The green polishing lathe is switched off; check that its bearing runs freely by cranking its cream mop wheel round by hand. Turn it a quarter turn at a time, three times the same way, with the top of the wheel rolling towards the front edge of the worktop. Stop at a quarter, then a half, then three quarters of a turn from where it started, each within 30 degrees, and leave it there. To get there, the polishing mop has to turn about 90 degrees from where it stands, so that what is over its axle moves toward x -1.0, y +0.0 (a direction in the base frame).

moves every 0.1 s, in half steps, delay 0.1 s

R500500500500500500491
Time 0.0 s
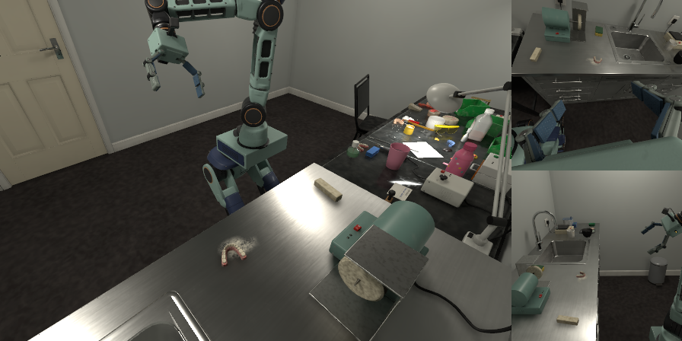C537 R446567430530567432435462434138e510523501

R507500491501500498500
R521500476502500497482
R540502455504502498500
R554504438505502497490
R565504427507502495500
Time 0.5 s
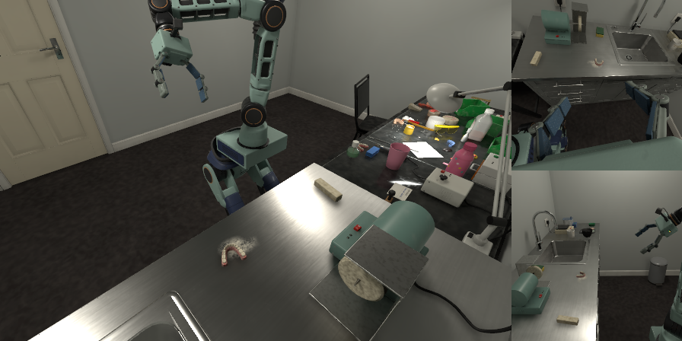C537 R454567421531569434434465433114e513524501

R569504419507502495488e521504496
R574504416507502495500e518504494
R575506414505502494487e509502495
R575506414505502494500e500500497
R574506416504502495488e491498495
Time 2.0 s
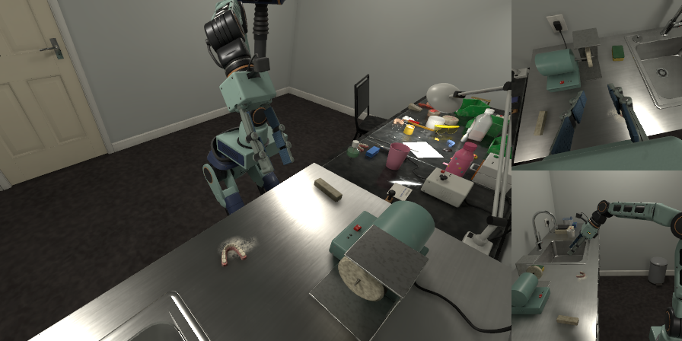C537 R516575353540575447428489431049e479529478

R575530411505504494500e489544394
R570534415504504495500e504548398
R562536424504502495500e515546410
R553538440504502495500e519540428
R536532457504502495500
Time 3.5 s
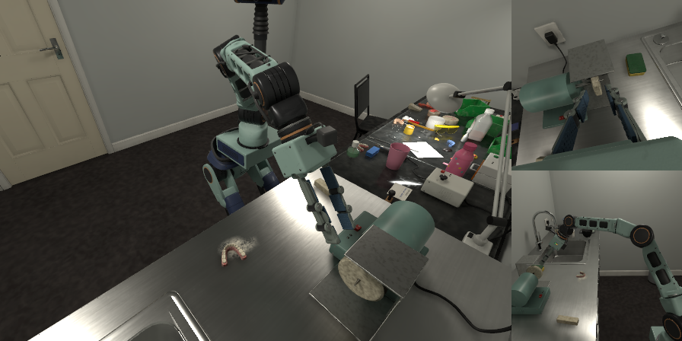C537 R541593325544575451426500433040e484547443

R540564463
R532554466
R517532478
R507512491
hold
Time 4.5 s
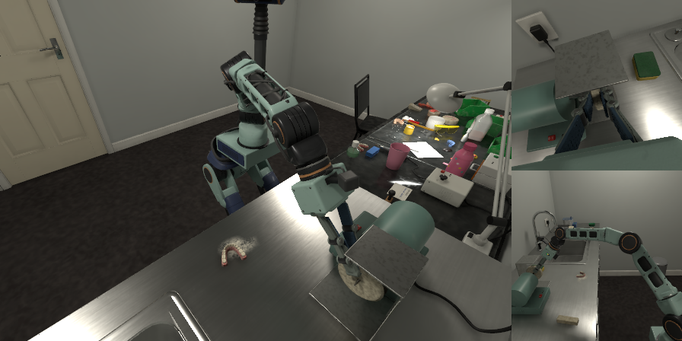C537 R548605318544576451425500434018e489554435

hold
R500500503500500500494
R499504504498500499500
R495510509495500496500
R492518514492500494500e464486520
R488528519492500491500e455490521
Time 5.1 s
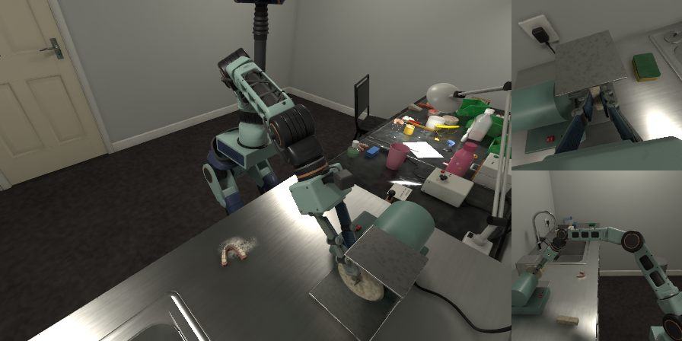C537 R548606319546571447425499434018e485552438

R489536517492498491500e456496517
R493542512493500492500e463504509
R498544506492500494506e468508502
R503544502490498490504e464518497
R507538498491500493506
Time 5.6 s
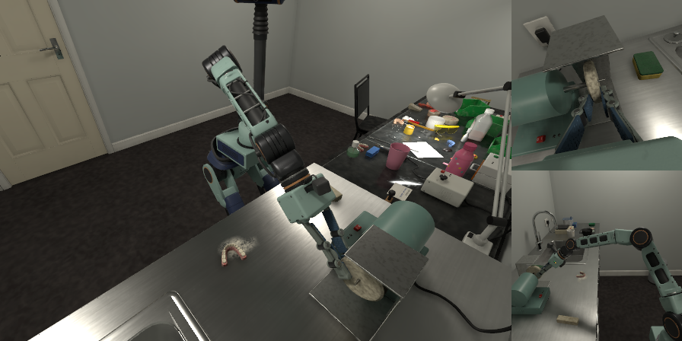C537 R546614320552560439424499435018e474552441

R508532496495498493504
R508526496498498496500
hold
hold
hold
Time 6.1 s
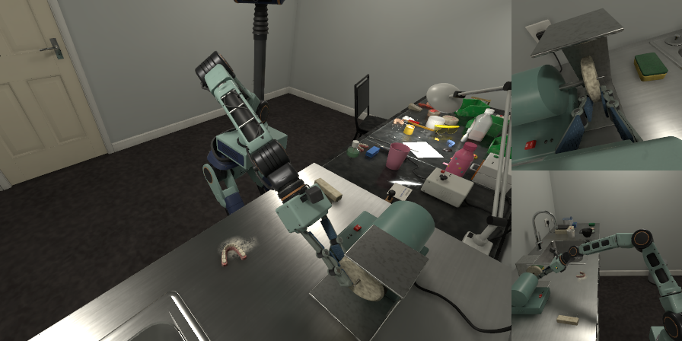C537 R547617319554555437424499435018e471556439

hold
R503510502503498500522
hold
hold
hold
hold
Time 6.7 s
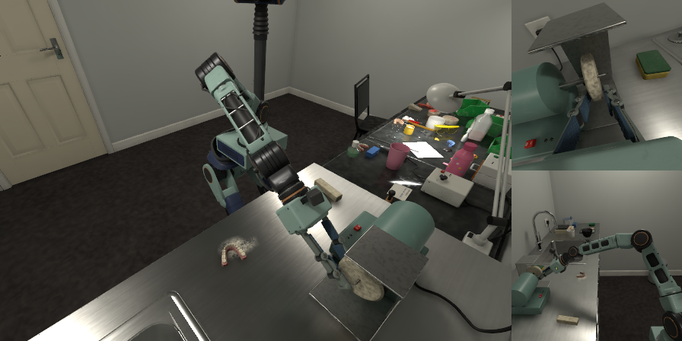C537 R547618320555556438425500434040e471556439

hold
R497498500500500503500
R489488507507500508500
R486472512514500511500
R491452505519500515500
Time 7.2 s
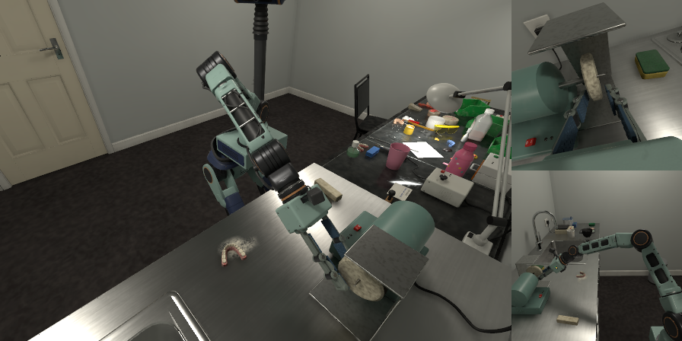C537 R546615321552561440425500434040e474553441

R504444495521500519500
R514454486519500518500
R515470481514502514500
R510488485509502507500
hold
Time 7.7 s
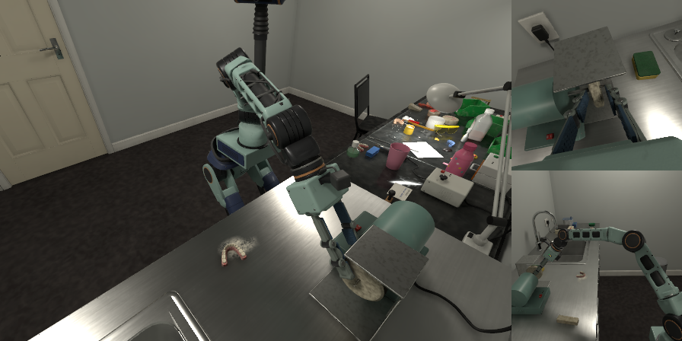C537 R548605318544575451425500434040e489554435

R500498500
R500498500497500500474
hold
R500502500500500500500
hold
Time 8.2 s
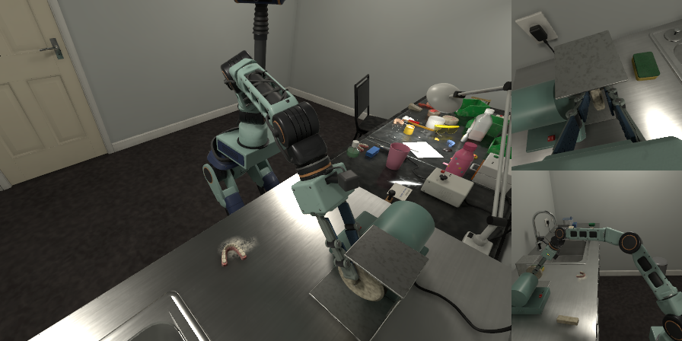C537 R548605318543575450425500434023e489554436

hold
hold
R497502500498500499494
R493506505497500498500
R490514510494500495500
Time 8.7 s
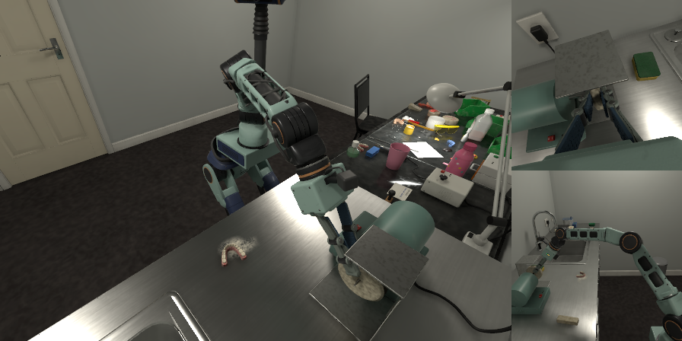C537 R548605318545573449425500434018e488553437

R487524513492500494500
R486534514492500491500
R490540510493498489500e451506507
R492548507492500491500
R500548500491500493500
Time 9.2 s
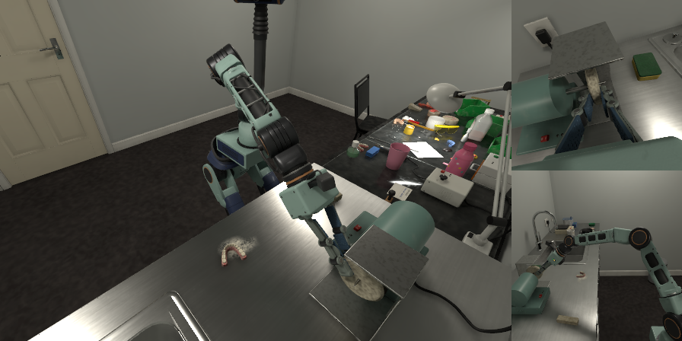C537 R546612320551562440424499435018e476551441

R502546497494498495506
R506538492495496491500
R506530492497498495504
R504522495
hold
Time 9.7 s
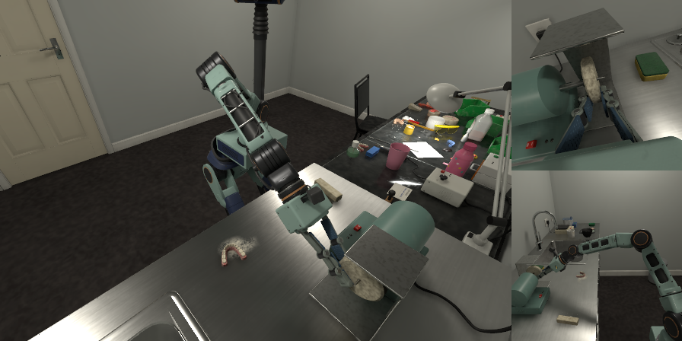C537 R547617319555555437425500434018e471556439

hold
R500514500502500501500
hold
hold
R499512502503500502522
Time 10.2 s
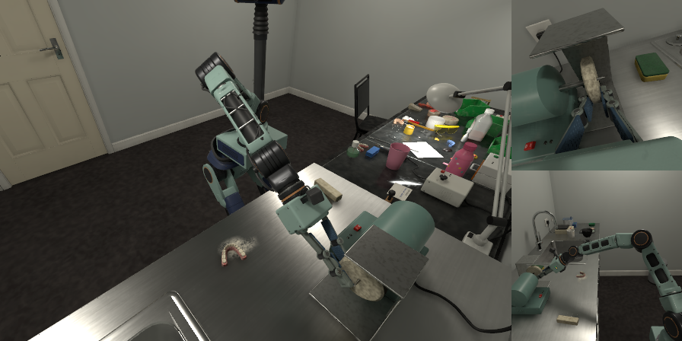C537 R547617319555554437425500434018e471556439

hold
hold
hold
hold
hold
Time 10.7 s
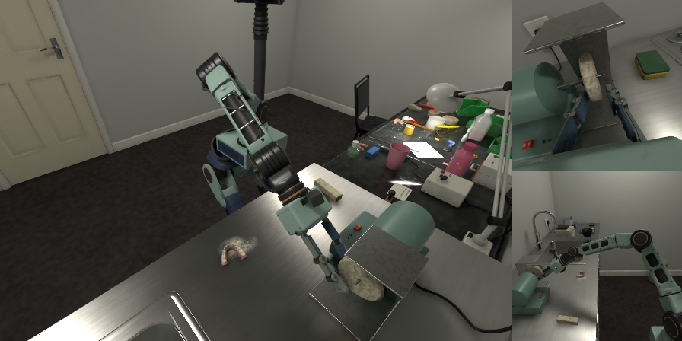C537 R547618319554556437425500434040e471556439

R499498502502500501500
R493488509508500506500
R486472514514500511500
R491450508519500515500
R501442496521500519500
R514452486519500518500
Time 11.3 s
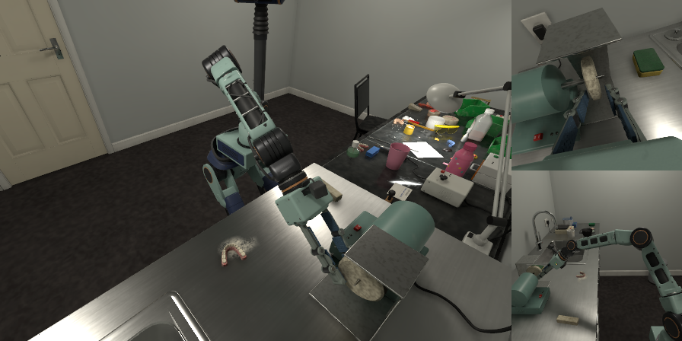C537 R545611321549567444425500434040e481551440

R518468481514500514500
R510488487508500509500
hold
hold
R498500499498500499474
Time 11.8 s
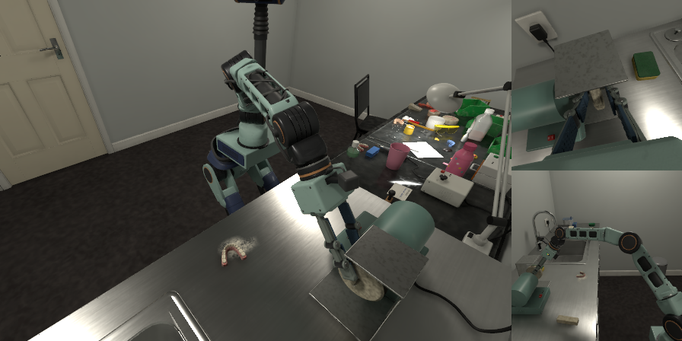C537 R548605318543576451425500434040e489553436

hold
hold
hold
hold
R498500499500502500500
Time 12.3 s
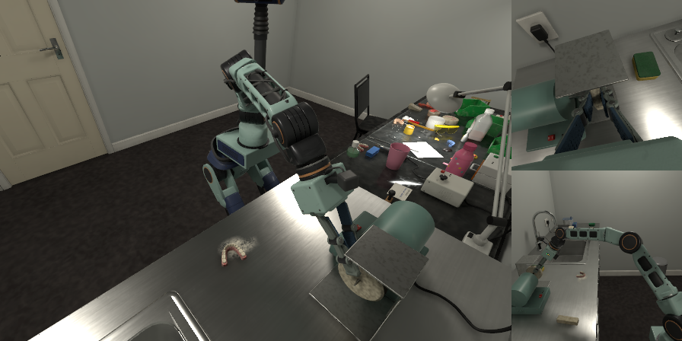C537 R548605318544575451425500434018e489553436

hold
R495506503497500498494
R489514507492500494500
R486524512491500493500e458490521
R486534514493500492500
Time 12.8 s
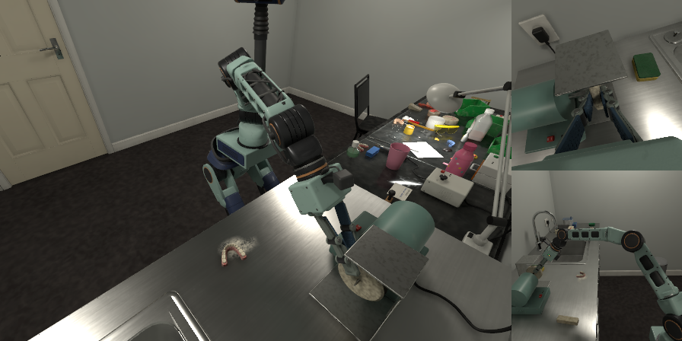C537 R548606319546571447425500434018e484551439

R489542511492500491500
R493546505491498493500
R497548500493498492506
R502544497492500494500
R505538494494500495500
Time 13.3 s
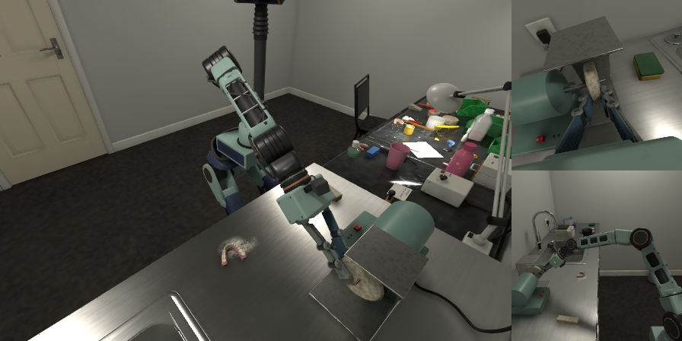C537 R546614320554558439425500434018e473554440

R505534494497500498500
R504524495501498498500
hold
hold
R499510502502500501522
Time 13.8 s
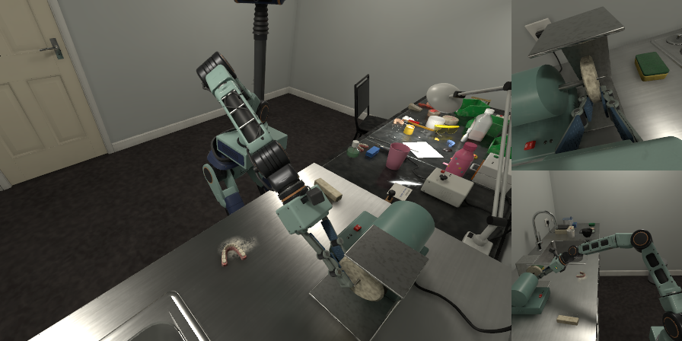C537 R547617319555555437425500434018e471556439

hold
hold
hold
R500500500502500501511
R491490511503500502500
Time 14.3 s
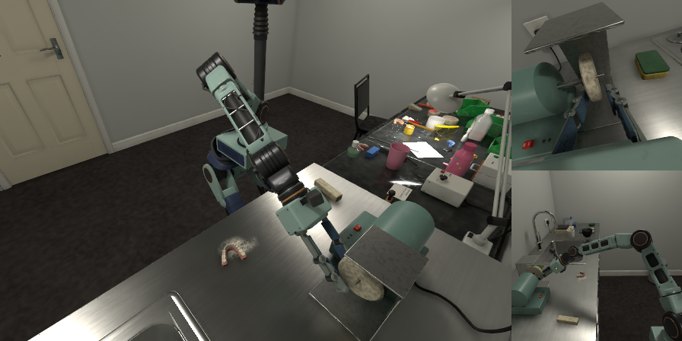C537 R547618319554556437425500434046e472556439

R478474528505500504514
R464454543508500506500
R455442551513500510514
R453436552514500511500e502452555
R456430552514500511514e505458552
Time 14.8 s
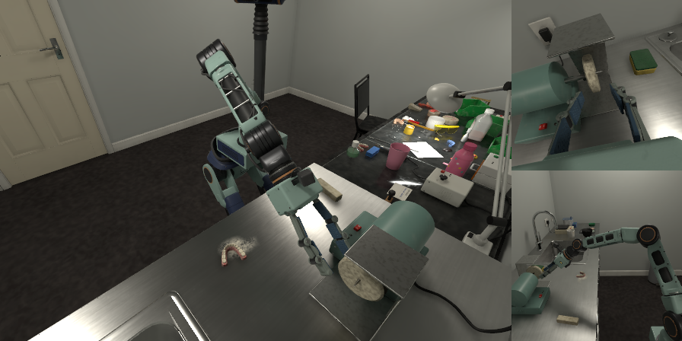C537 R537606330550564442424500435070e471545451

R460434545514498511500
R469440536511498509500
R480458525508500506500
R491482511
hold
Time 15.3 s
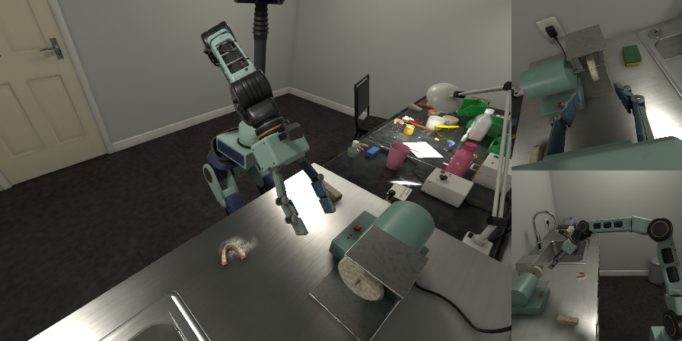C537 R530593338545572447425500434079e474538459

hold
hold
hold
hold
hold
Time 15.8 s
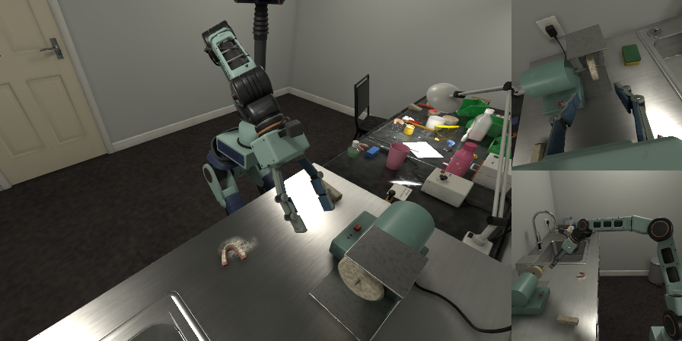C537 R530594338545572448425500434079e474538459

hold
hold
hold
hold
hold
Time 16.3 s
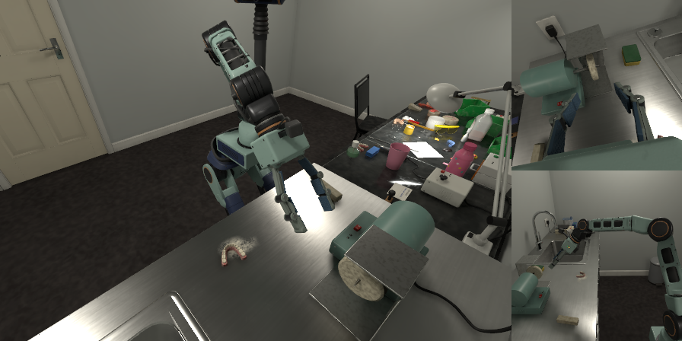C537 R530594338545572448425500434079e474538459

done
